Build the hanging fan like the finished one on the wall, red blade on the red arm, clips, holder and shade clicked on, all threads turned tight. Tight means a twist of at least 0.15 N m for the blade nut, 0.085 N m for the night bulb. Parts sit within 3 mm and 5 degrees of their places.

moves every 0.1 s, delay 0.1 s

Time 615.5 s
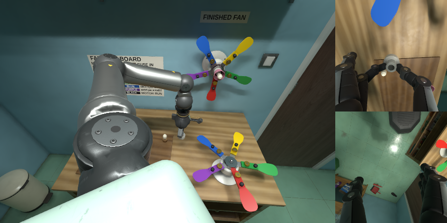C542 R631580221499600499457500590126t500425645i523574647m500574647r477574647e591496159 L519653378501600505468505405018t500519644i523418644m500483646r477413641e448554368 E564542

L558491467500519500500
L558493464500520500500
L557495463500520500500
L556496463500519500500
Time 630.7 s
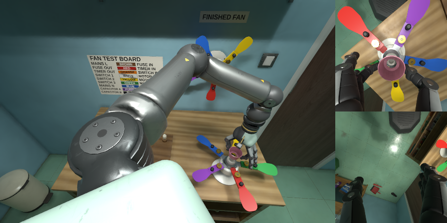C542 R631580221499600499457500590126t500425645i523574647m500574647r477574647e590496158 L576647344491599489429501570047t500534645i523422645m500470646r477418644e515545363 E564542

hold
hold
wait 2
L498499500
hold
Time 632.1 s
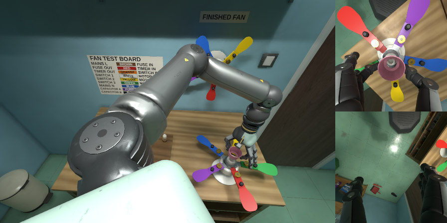C542 R631580221499600499457500590126t500425645i523574647m500574647r477574647e590496159 L575648344491599489429502570047t500534645i523422645m500470646r477418644e515545363 E564542

L500505500498500501500
L500505500
L500504499499500500500
L499504499
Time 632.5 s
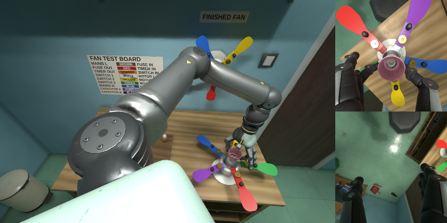C542 R631580221499600499457500590126t500425645i523574647m500574647r477574647e590496158 L576650344489598486429502570047t500534645i523422645m500470646r477418644e517547362 E564542

L499505499
L499505499
L499504499
L499504500
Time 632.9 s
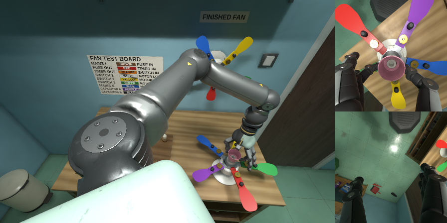C542 R631580221499600499457500590126t500425645i523574647m500574647r477574647e590496158 L576653344489598485429503570047t500534645i523422645m500470646r477418644e517548362 E564542

L499505500
L499505499
L499505499
L499503499
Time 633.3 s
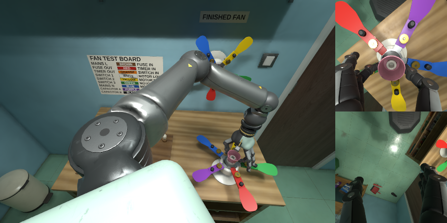C542 R631580221499600499457500590126t500425645i523574647m500574647r477574647e590496158 L576655344490598485429503570047t500534645i523422645m500470646r477418644e517549362 E564542

hold
L499499499
hold
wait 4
L498500500500499500500t500495499m500508498
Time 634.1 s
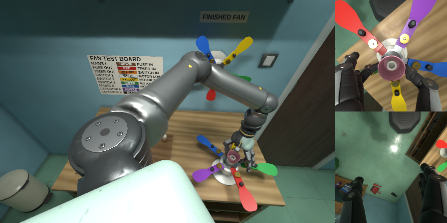C542 R631580221499600499457500590126t500425645i523574647m500574647r477574647e590496159 L576656344490598486429503570046t500534644i523422645m500470646r477418644e518550362 E564542

Lt500499500m500501500
Lt500501500m500499500
L499499499
Lt500501500
L499498499501500499500t500502500m500499500
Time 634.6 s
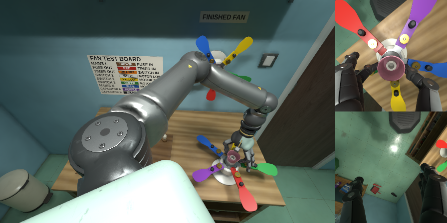C542 R631580221499600499457500590126t500425645i523574647m500574647r477574647e590496158 L576656344490598485428503569050t500535645i523422645m500468646r477418644e517550362 E564542

L499493499505500497500t500505500m500496500
L499486498509501495500t500509500i500489494m500491500r500491494
L498484498510501494500t500507500i500486492m500493500r500488493
L498485498509501494500t500504500i500483490r500487492
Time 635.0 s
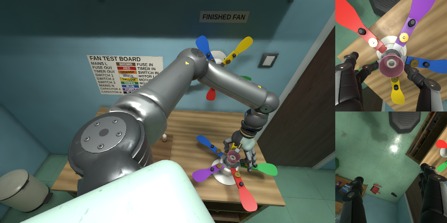C542 R631580221499600499457500590126t500425645i523574647m500574647r477574647e590496158 L576652344495600494429500570060t500540645i523418643m500463646r477415642e515548363 E564542

L498491499t500501500i500487491r500488491
L499496500502500499500i500489492
Li500492494
Lr500496496
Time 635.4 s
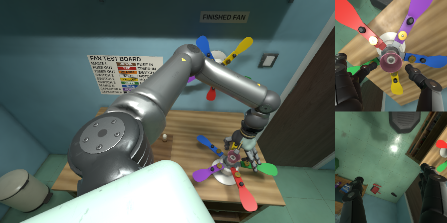C542 R631579221499600499457500590126t500425645i523574647m500574647r477574647e590496159 L576649344499600501429499571064t500542645i523402633m500460646r477404635e513545364 E564542

L499500499t500498500i500497498m500502500r500493494
Lt500495500m500505500
Lt500491500m500509500
Lt500489500m500511500
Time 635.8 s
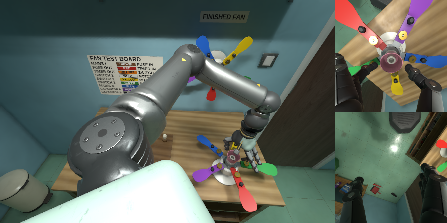C542 R631580221499600499457500590126t500425645i523574647m500574647r477574647e590496159 L576649344499600501429499571060t500540645i523399630m500463646r477401632e513545364 E564542

Lt500488500m500512500
Lt500488500m500512500
Lt500489500m500511500
Lt500498500m500503500
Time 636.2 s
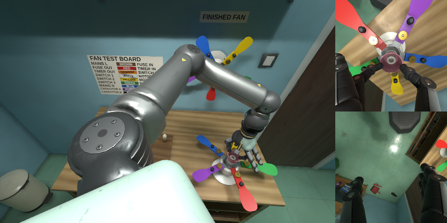C542 R631580221499600499457500590126t500425645i523574647m500574647r477574647e590496159 L576649344499600501429499571034t500528645i523399631m500476646r477399631e513545364 E564542

Lt500495499i500501500m500508498r500501500
Lt500498500i500498498m500502500r500498498
Lt500500501i500498498m500500501
Lt500497499i500497497m500503499r500497497
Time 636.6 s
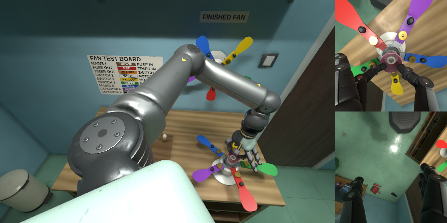C542 R631580221499600499457500590126t500425645i523574647m500574647r477574647e590496159 L576649344499600501429499571025t500523645i523401632m500481646r477401632e513545364 E564542

Lt500499500i500497497m500500501r500496496
Lt500499500m500501500
Lt500497499i500497497m500505499r500497497
Lt500498500i500496496m500499500r500496496
Li500496497m500504499r500496497
Lt500495499i500498498m500507498r500498498
Lt500501501i500496496m500498501r500496496
Lt500500501
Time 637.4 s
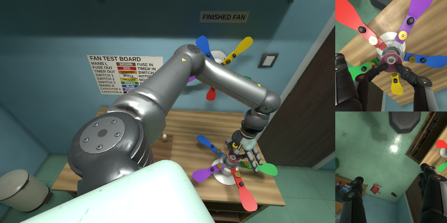C542 R631580221499600499457500590126t500425645i523574647m500574647r477574647e590496159 L576649344499600501429499571015t500519644i523400632m500487645r477400632e513545364 E564542

hold
hold
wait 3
L499502499
L499505499500500501500
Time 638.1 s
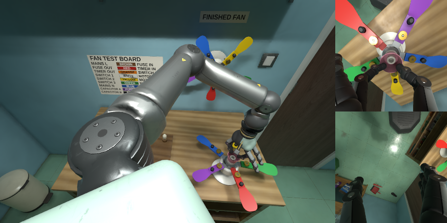C542 R631580221499600499457500590126t500425645i523574647m500574647r477574647e590496159 L576649344499600501429499571021t500520645i523398629m500482647r477398629e513545364 E564542

L499504500
L499501500
hold
hold
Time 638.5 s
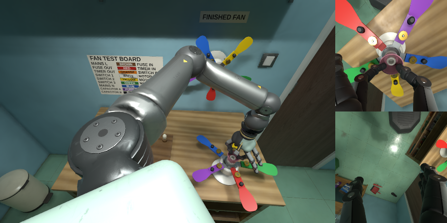C542 R631580221499600499457500590126t500425645i523574647m500574647r477574647e590496159 L576651344498600501429498571020t500520645i523398629m500482647r477398629e514546364 E564542

L498501499
L499503499
L499506500m500499500
L499507500
L498508500t500502500m500496501
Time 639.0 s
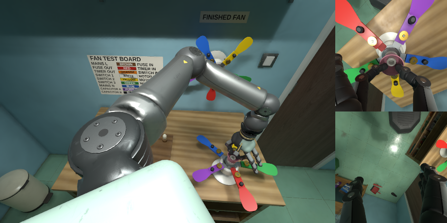C542 R631580221499600499457500590126t500425645i523574647m500574647r477574647e590496159 L576652344499600501429498571014t500518644i523398629m500486645r477398629e514547364 E564542

L498510500t500504501m500493502
L498510500t500505501m500490503
L498510500t500507502m500488504
L497512500t500509502m500486504
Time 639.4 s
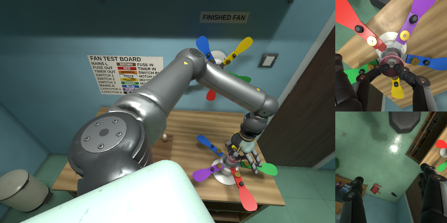C542 R631580221499600500457500590126t500425645i523574647m500574647r477574647e590496159 L577654344499600501429499570008t500515643i523398629m500490644r477398629e515548364 E564542

L497513500t500510503m500484505
L497514500t500511503m500482506
L496514501t500512503m500479506
L496515501t500513504m500477507
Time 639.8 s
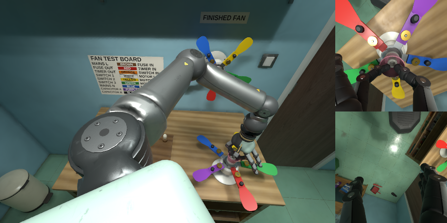C542 R632580221499600500457500590126t500425645i523574647m500574647r477574647e591496160 L577654345500600501429499570007t500516643i523398629m500491643r477398629e515549364 E564542

Lm500475507
Lt500514504m500473507
Lt500515504m500471507
Lt500516504m500469507
Lt500517505m500467508
Lt500518505m500465507
L496507501t500519505m500463507
L495492501t500520505m500461506
L496482500t500522505m500460506
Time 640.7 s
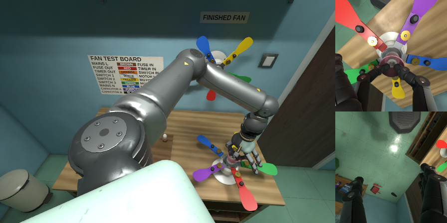C542 R632580221499600499457500590126t500425645i523574647m500574647r477574647e591496160 L577653345499600501429499570010t500515644i523398629m500488645r477398629e515548364 E564542

L497480499t500521504m500465503
L498485498m500474501
Lt500497499m500509498
Lt500488497m500524497
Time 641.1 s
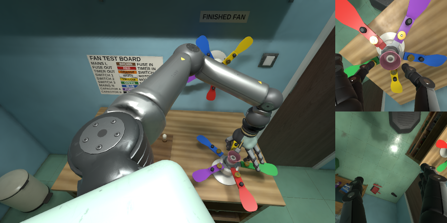C542 R631579221499600499457500590126t500425645i523574647m500574647r477574647e590496158 L576646344498600501429498571066t500535648i523398629m500452650r477398629e513545364 E564542

Lt500486497m500527497
Lt500490497m500518497
hold
L498497500t500501499m500500499
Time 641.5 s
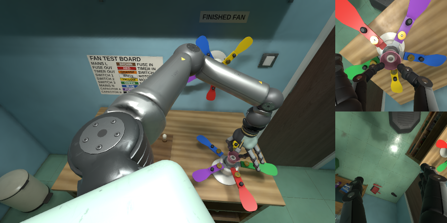C542 R631579221499600499457500590126t500425645i523574647m500574647r477574647e590496159 L576646344498600501429498571026t500523645i523398629m500479647r477398629e513545364 E564542

L494488502500498500500t500505500m500494500
L488480506500494499500t500506500m500493500e489484503
L472482516500483499500t500505500e471483510
L457490526499471499500e455494515
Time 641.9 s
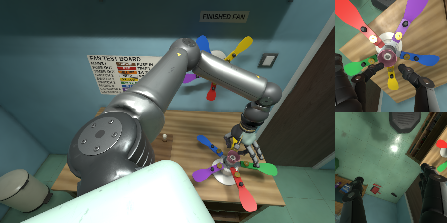C542 R631579221499600499457500590126t500425645i523574647m500574647r477574647e590496159 L572641346499600501424498565033t500526645i523398629m500475647r477398629e509541365 E564542

L448498533499464499500
L446502535499461499500
L444505535499459499500
L446507532500460499500
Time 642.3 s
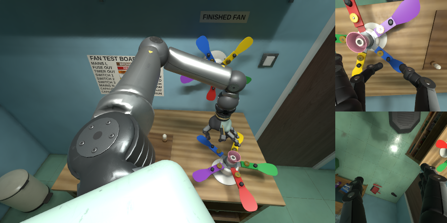C542 R631579221499600499457500590126t500425645i523574647m500574647r477574647e590496158 L551640361500600500401500515037t500528645i523398629m500473647r477398629e486542372 E564542

L447510531500460499500
L446514530500459499500
L447518529500460499500
L448521528501461499500
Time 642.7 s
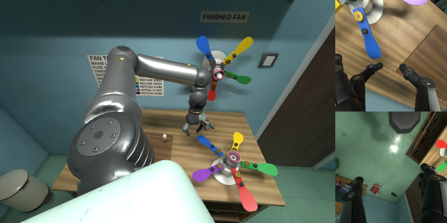C542 R631579221499600499457500590126t500425645i523574647m500574647r477574647e590496159 L527646375502600500411502455037t500528645i523398629m500473647r477398629e460549372 E564542

L450525527501462500500
L451528526501462500500
L456526522501465499500
L460525519501469499500
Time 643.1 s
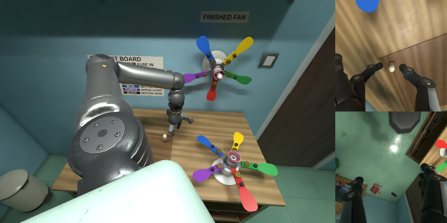C542 R631579221499600499457500590126t500425645i523574647m500574647r477574647e591496159 L506657388502600502450503413037t500528645i523398629m500473647r477398629e443554367 E564542

L469522515501476500500
L476520512501481500500
L486517506501489500500
L493513502501496500500
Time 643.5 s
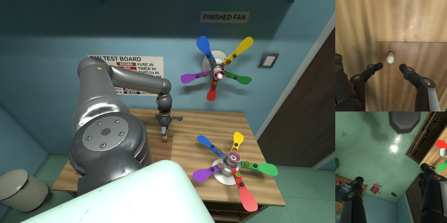C542 R632579221499600499457500590126t500425645i523574647m500574647r477574647e591496159 L494667395501600504482504402037t500528645i523398629m500473647r477398629e437555364 E564542

L498507500
hold
hold
hold
hold
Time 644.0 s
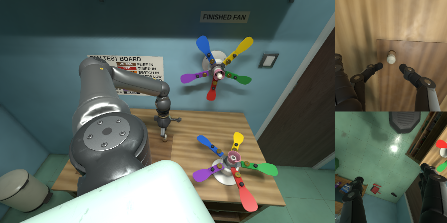C542 R631580221499600499457500590126t500425645i523574647m500574647r477574647e591496159 L493670395501600504484504401037t500528645i523398629m500473647r477398629e438555364 E564542

hold
L501498498
hold
hold
hold
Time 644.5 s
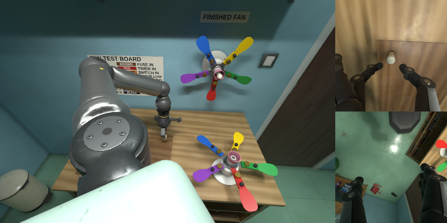C542 R631579221499600499457500590126t500425645i523574647m500574647r477574647e591496159 L493670395501600504483505401037t500528645i523398629m500473647r477398629e438555364 E564542

L499504499
L499509500
L500510500
L500510500
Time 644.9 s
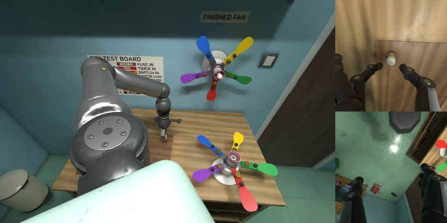C542 R631579221499600499457500590126t500425645i523574647m500574647r477574647e591496159 L493672395501600504483504402037t500528645i523398629m500473647r477398629e439555365 E564542

L499511499
L499510499
L500509499
L499509498
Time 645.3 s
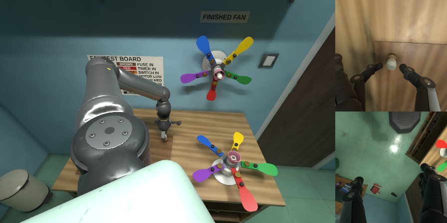C542 R631580221499600499457500590126t500425645i523574647m500574647r477574647e591496159 L493677395501600504483504401037t500528645i523398629m500473647r477398629e442556366 E564542

L500506498
hold
hold
L499498499
hold
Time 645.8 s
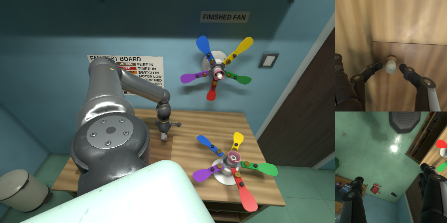C542 R631580221499600499457500590126t500425645i523574647m500574647r477574647e591496159 L493680395501600504483504401037t500528645i523398629m500473647r477398629e444556367 E564542

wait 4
Lt500497500m500504500
L500499500500501500500t500493500m500507500
Lt500490500m500511500
Lt500488500m500512500
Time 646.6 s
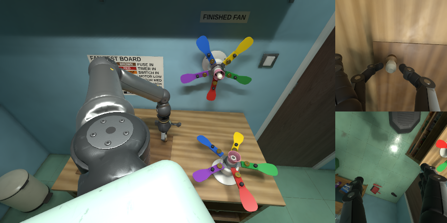C542 R631579221499600499457500590126t500425645i523574647m500574647r477574647e591496159 L493680395501600504483504402033t500526645i523398629m500476647r477398629e444556367 E564542

Lt500498500i500500501m500504499
Lt500495498i500503503m500509496r500502502
Lt500492496i500506505m500515493r500505504
Lt500490496i500506505m500516494r500506505
